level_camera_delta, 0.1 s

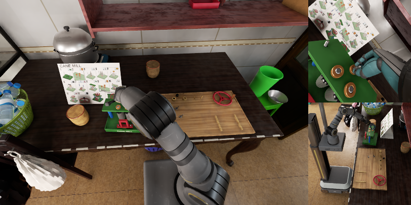R -181 619 502, -3 100 9, -22 -9 97, 8, tips 13 29 104, 17 50 105, 4 50 105. Base. Camera 1543, 0 79 61, 100 0 0

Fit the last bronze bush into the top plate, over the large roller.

R500495500500500500499t500501500i501499500m500501500 B500500500
